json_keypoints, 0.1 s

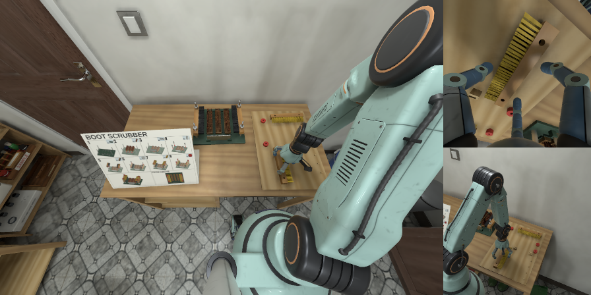R 315 -95 53, 0 0 -100, -4 100 0, 90, tips 0 -54 146, 46 26 147, -46 27 147. Base. Head 0 62. Camera 34 210 741, 47 0 -88, 0 -100 0
{"arm": {"points": [315.2, -95.3, 173.5, 317.3, -150.6, 53.6, 313.2, -40.2, 53.4], "thumb": [0.0, -53.6, 146.2], "index": [45.9, 26.4, 146.6], "middle": [-45.8, 26.8, 146.7]}, "base": [0.0, 0.0, 0.000], "head": [0.001, 1.082]}

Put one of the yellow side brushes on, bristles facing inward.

{"arm": {"points": [315.1, -95.8, 158.7, 317.5, -151.5, 38.8, 313.4, -40.7, 38.6], "thumb": [0.0, -53.8, 146.2], "index": [46.2, 26.6, 146.6], "middle": [-46.1, 27.0, 146.7]}, "base": [-0.2, 0.0, 0.000]}
